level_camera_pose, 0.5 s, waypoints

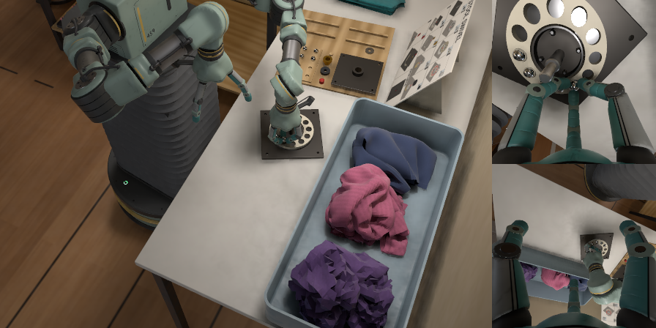R -97 994 862, 0 100 0, 55 0 83, 142, tips 0 -82 147, 71 41 147, -71 41 147. L 89 1285 941, 0 100 0, 89 0 -45, 13, tips 0 15 146, 13 -8 147, -11 -7 146. Base. Camera 2110, -2 83 55, 100 2 0
R476748465500600500555500583142t500500500i500500500m500500500 L522821485500600500589500455013t500500500i500500500m500500500 B500500500

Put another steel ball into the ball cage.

L522814486500600500589500455021t500505500i504497501m495497501
